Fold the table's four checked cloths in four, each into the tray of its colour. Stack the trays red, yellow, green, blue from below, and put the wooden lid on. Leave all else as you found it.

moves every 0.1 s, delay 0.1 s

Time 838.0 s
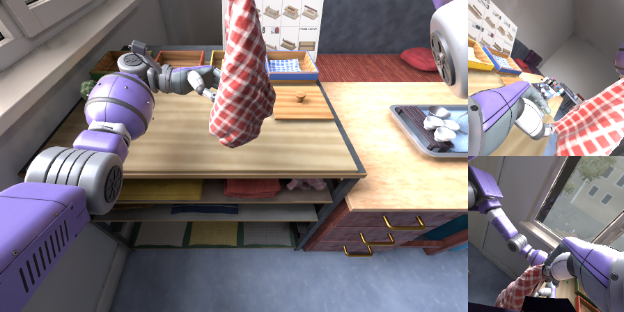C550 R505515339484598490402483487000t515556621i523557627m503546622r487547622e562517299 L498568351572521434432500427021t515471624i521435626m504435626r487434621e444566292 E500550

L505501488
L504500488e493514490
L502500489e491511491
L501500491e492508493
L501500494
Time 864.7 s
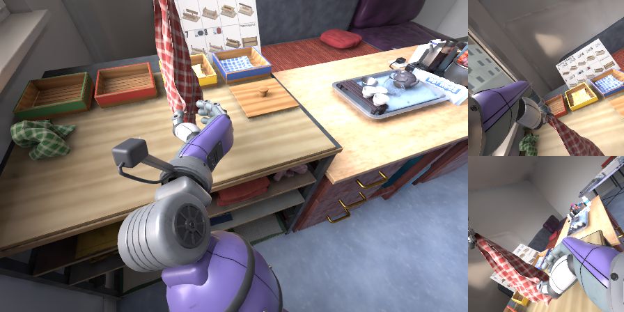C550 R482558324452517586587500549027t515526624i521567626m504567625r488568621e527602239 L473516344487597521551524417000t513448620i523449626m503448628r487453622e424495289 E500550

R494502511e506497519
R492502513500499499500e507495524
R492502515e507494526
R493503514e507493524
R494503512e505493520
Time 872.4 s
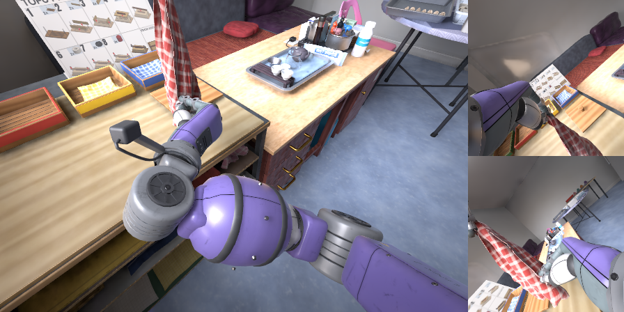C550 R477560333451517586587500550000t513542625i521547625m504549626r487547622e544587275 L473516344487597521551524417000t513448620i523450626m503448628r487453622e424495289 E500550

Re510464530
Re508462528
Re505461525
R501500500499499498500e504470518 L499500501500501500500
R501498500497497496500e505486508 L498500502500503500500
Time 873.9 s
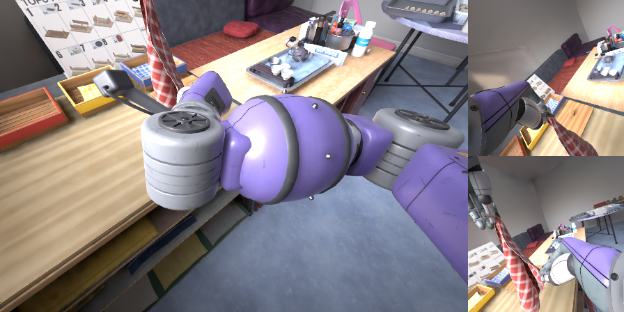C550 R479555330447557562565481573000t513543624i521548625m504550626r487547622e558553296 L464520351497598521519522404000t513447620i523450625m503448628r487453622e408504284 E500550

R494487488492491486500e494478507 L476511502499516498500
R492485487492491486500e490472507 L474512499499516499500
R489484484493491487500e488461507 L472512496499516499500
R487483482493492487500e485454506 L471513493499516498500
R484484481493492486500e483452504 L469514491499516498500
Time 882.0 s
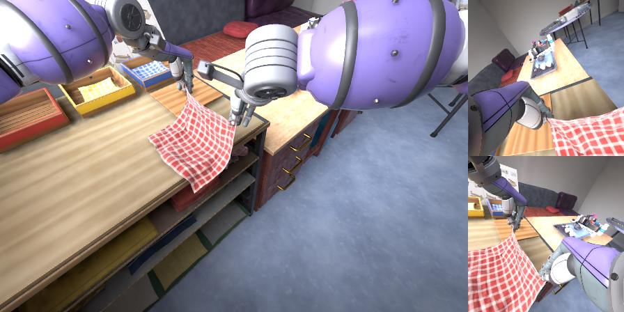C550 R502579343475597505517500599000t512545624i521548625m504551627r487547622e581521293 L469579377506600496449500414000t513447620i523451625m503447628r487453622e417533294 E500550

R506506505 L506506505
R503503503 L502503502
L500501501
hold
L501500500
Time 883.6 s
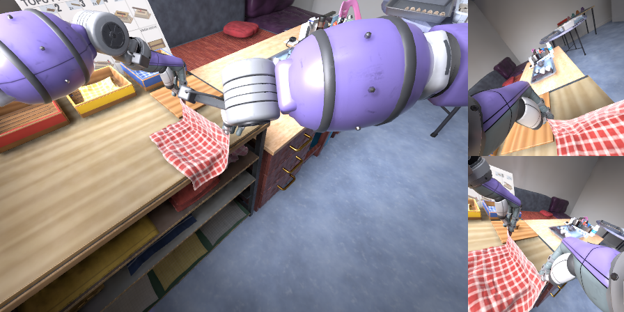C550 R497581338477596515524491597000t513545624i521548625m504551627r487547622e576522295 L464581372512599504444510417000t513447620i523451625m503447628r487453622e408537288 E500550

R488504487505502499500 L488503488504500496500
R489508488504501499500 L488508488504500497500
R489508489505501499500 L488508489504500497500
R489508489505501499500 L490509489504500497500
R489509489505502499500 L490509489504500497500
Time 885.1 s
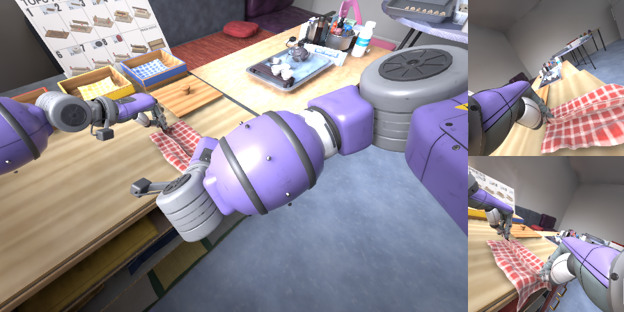C550 R483597324484590540530466589000t512545624i521548625m504551627r487547622e551536300 L450597359527593525449536422000t513447620i523451625m503447628r487453622e388546266 E500550

R499506499501500500500 L499505499501500499500
hold
R500500500
hold
hold
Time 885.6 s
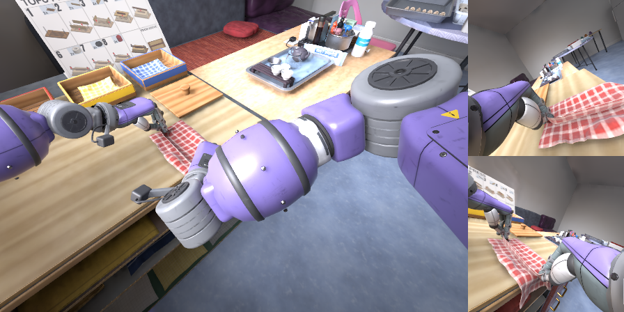C550 R483599324485590541530464589000t512545624i521548625m504551627r487547622e550538300 L450599358528592526450537422000t513447620i523451625m503447628r487453622e388548265 E500550

Rt508540476 Lt507472482i495524487m503517491
Rt507530483i498485492m501490493r500503500 Lt506481489i496518491m502512493r500496500
Rt504507495i500502499m500503497r499511501 Lt503503500i498502498m502500496r500492500
Rt503487501i501514501m499513501r500515500 Lt503521504i499487500m502490498r499481502
Rt503483501i501516500m499511500r501511500 Lt503526505i500484501m501489499r500485501
Rt503480502i499516500m500510499r501509499 L500501500t504530506i499482500m501490499r500491499
Rt501490501i499507500m500504499 Lm501495499r501497499
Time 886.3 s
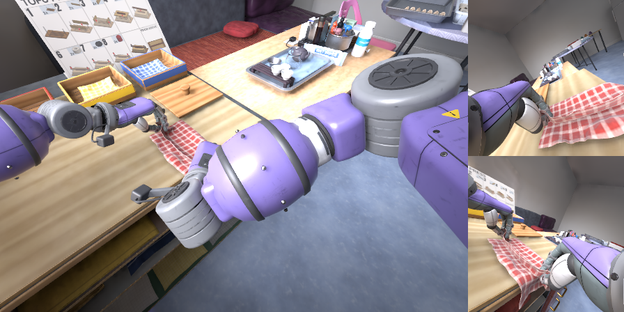C550 R483599324485590541530464589008t515537624i522559625m504561627r487560622e550538300 L450599358528592526450537422003t513459622i522442625m503439626r487438623e388548265 E500550

Rt500498500i499501500 Lt500504500i499498499m501499499
Rt499502500 Lt499497500i500502501
Li500503501
hold
hold
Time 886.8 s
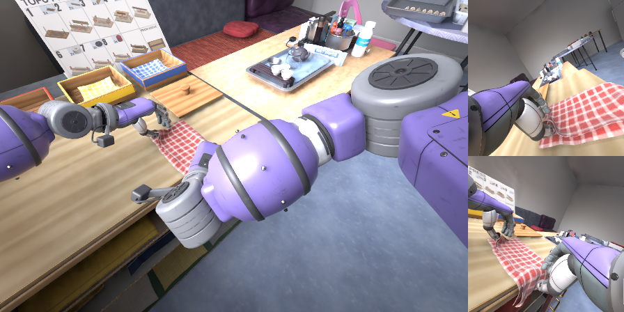C550 R483599324485590541530464589021t515529624i521565625m504565626r488565621e550538300 L450599358528592526450537422022t515472624i521435626m504435625r488435622e388548265 E500550

hold
hold
R498500498 L498500498
R495500495 L496500495
R492500493 L493499493
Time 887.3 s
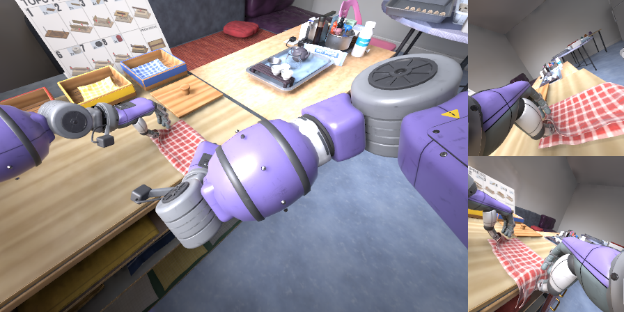C550 R483599324485590541530464589021t515529624i521565625m504565626r488565621e550538300 L450599358528592526450537422020t515471625i521436626m504435625r488435622e388548265 E500550

R491500491e486501499 L491499491
R491500491 L491499491
R492499492 L492498492
R493496494 L493494494
R493491494 L493490494
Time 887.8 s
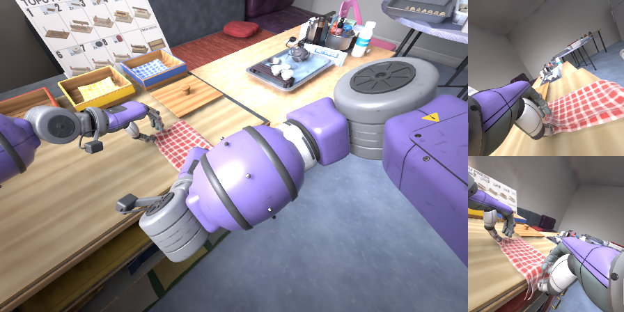C550 R478599320485590541530464589021t515529624i521564625m504565626r488565621e545539300 L446599354528592526450537422020t515471625i521436626m504435625r488435622e385547260 E500550

R495488495 L495488495
R496487496 L495487496
R497487497 L497487497
R497487497 L497487498
R497487498e497491501 L498487498
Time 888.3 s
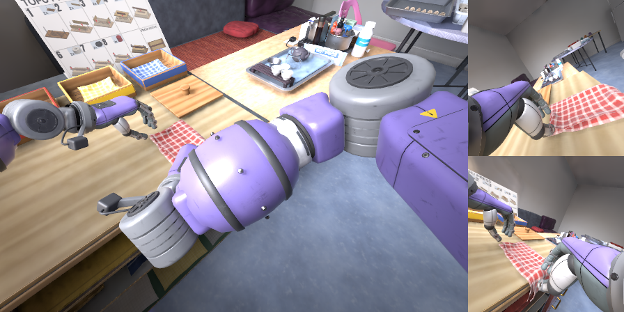C550 R476594317485590541530465589021t515529624i521564625m504565626r488565621e542538300 L443593352528592526450537422020t515471625i521436626m504435625r488435622e382544257 E500550

R497487498e497490501 L499487498e497490497
R498487498 L499487498e498491499
R499487499 L498486499
R500489500 L499490499
R500492500 L500492500
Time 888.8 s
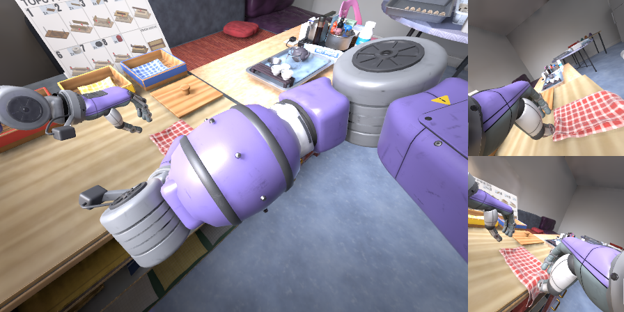C550 R474587316485590541530464589021t515529624i521564625m504565626r488565621e541534301 L442586351528592526450537422020t515471625i521436626m504435625r488435622e381540255 E500550

R500496500 L500496500
L500498500
R500500500
hold
hold
B500498503
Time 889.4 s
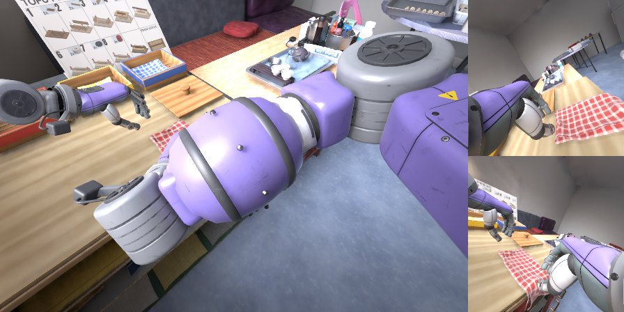C550 R475584316485590541530464589021t515529624i521564625m504565626r488565621e542533301 L442584351528592526450537422020t515471625i521436626m504435625r488435622e381539255 E500550

B501494508
B501490515
B502486520
B502482526
B503477532
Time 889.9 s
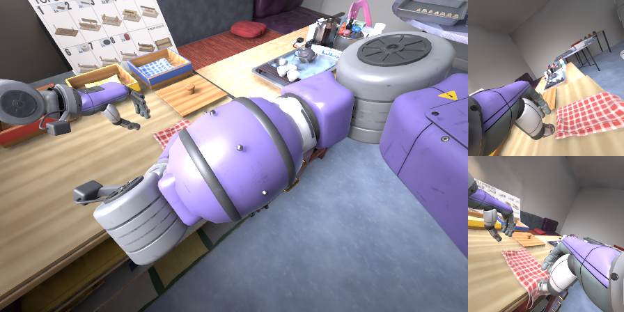C550 R475584316485590541530464589021t515529624i521564625m504565626r488565621e542533300 L442584351528592526450537422020t515471625i521436626m504435625r488435622e381540256 E500550

B503474536
B504471541
B505469545
B505466550
B505464552
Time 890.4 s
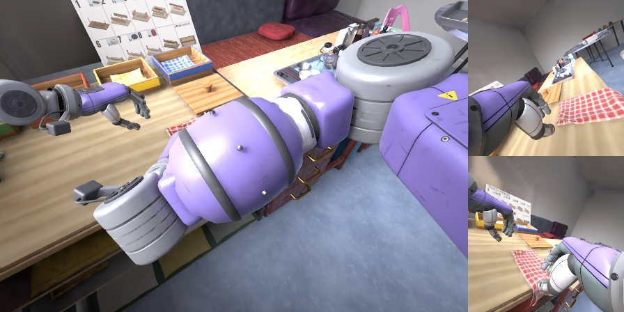C550 R475584316485590541530464589021t515529624i521564625m504565626r488565621e542533300 L442584351528592526450537422020t515471625i521436626m504435625r488435622e380540257 E500550

B506462554
B506461556
B506461557
B506461557
B506460557
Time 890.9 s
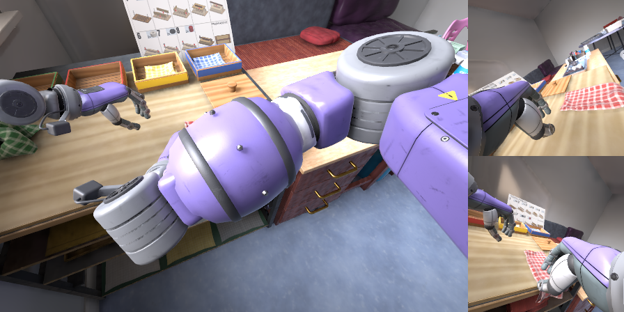C550 R475584316485590541530464589021t515529624i521564625m504565626r488565621e542533300 L442584351528592526450537422020t515471625i521436626m504435625r488435622e380540258 E500550

B506460556
B506462554
B506464552
B505466550
B505467547
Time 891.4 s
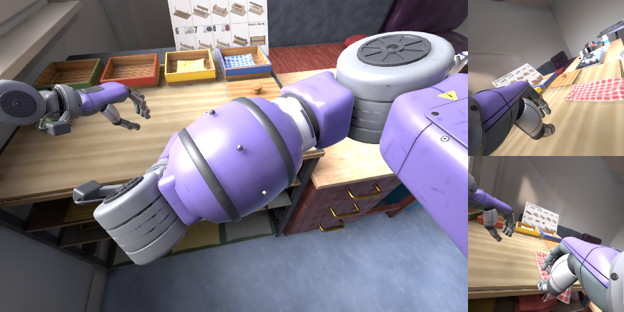C550 R475584316485590541530464589021t515529624i521564625m504565626r488565621e542533300 L442584351528592526450537422020t515471625i521436626m504435625r488435622e380540257 E500550

B504470543
B504473538
B503476534
B503480529
B502484523
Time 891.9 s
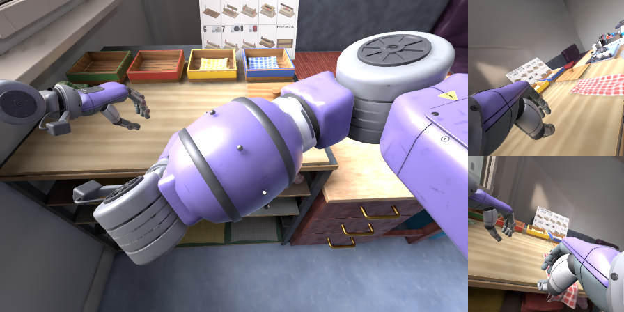C550 R475584316485590541530464589021t515529624i521564625m504565626r488565621e542533300 L442584351528592526450537422020t515471625i521436626m504435625r488435622e380540256 E500550

B501488517
B501493511
hold
hold
hold
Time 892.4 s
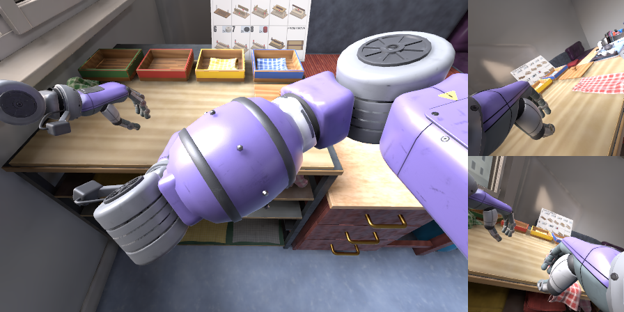C550 R474584316485590541530464589021t515529624i521564625m504565626r488565621e542533301 L442584351528592526450537422020t515471625i521436626m504435625r488435622e381540255 E500550

hold
hold
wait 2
Le500505498
Le501511498
Le502516498
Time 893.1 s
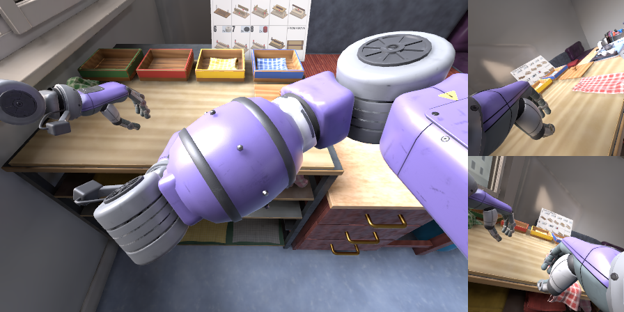C550 R475584316485590541530464589021t515529624i521564625m504565626r488565621e542533301 L442584351528592526450537422020t515471625i521436626m504435625r488435622e381540255 E500550

Le503517498
Le503518497
Le504518498
Le505519499
Le506520498
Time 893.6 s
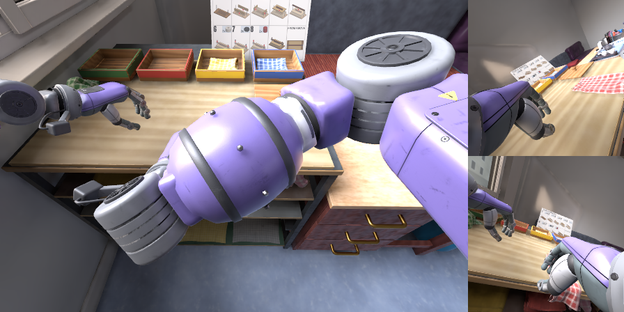C550 R475585316485590541530464589021t515529624i521564625m504565626r488565621e542533301 L442584351528592526450537422020t515471625i521436626m504435625r488435622e382549254 E500550

Le508522499
Le509524499
Le511525500
R503500500t500496500i500504500m500504500r500504500 L502500498501500500500t500504500i500496500m500496500r500496500e511524498
R514500500t500490500i500510500m500509500r500510500 L507499492504499498500t500509500i500490500m500491500r500491500e504516490
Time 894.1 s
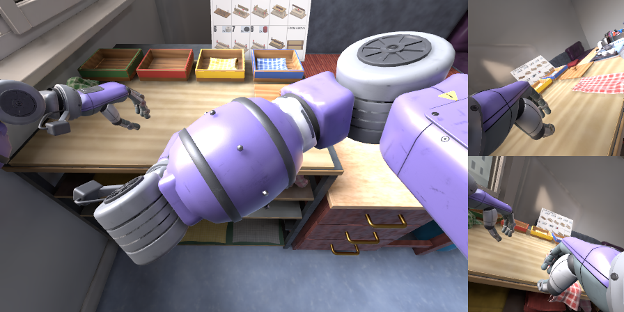C550 R475584316485590541530464589021t515529624i521564625m504565626r488565621e542533301 L442584351528592526450537422020t515471625i521436626m504435625r488435622e387561253 E500550

R527500500501500500500t500485500i500515500m500514500r500513500 L515500485507498497500t500514500i500485500m500486500r500489500
R542500501t500482500i500517500m500517500r500517500e538495500 L523500476510497495500t500517500i500483500m500483500r500487500
R550501501502500500500t500483500i500516500m500516500r500516500e547492498 L529499471513496493500t500517500i500484500m500484501r500485500
R553503500502500499500e550492495 L531499469514496492500m500489500r500487499
R551503500502501499500e547494492 L531500469515496492500
